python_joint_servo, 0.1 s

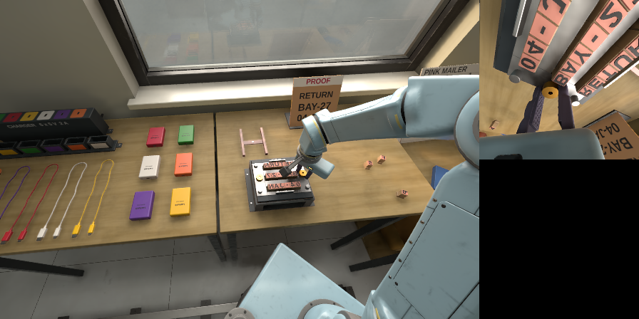R joints -21 27 26 119 -30 43 50, 381 282 84, 0 1 -100, 3 100 1, 23. Torso joints 502. Base. Camera -4 229 628, 45 35 -82, 62 -78 0
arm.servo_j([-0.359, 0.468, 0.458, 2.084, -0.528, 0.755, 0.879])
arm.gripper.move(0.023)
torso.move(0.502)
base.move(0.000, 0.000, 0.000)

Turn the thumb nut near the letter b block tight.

arm.servo_j([-0.399, 0.458, 0.396, 2.082, -0.483, 0.749, 1.153])
arm.gripper.move(0.015)
